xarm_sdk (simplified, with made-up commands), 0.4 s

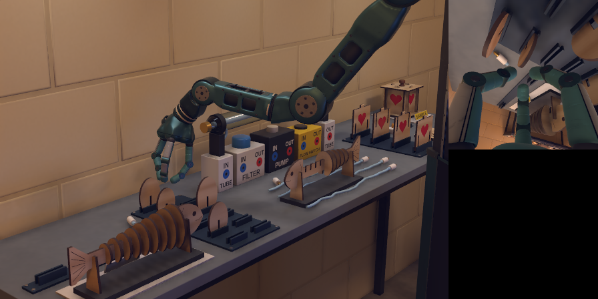R 567 -262 114, 27 21 -94, -60 80 0, 22, tips 0 -20 152, 17 10 152, -16 9 152. Base. Camera 781 1484 711, -20 -94 -29, -98 20 0
arm.set_servo_cartesian([566.8, -262.1, 114.3, 179.8, 20.0, -143.2])
arm.set_gripper_position(125)
arm.move_thumb(0.0, -19.7, 152.3)
arm.move_index(16.5, 9.5, 152.1)
arm.move_middle(-16.4, 9.4, 152.0)
base.move(0.0, 0.0, 0.0)

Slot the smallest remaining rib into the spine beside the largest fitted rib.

arm.set_servo_cartesian([566.5, -263.3, 92.7, 179.8, 20.0, -143.3])
arm.set_gripper_position(121)
arm.move_thumb(0.0, -18.5, 152.3)
arm.move_index(15.6, 9.0, 152.1)
arm.move_middle(-15.4, 8.9, 152.0)
base.move(-0.3, 0.0, 0.0)
